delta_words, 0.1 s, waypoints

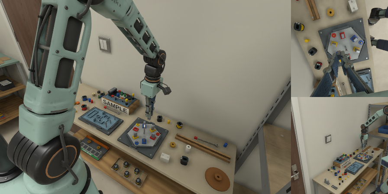R 48 479 567, 0 100 0, -50 0 -86, 9. Base. Camera 1467, 3 56 83, 100 -6 0

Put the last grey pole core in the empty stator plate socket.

R left 49 down 23 away 6 tipaway 0 close 9
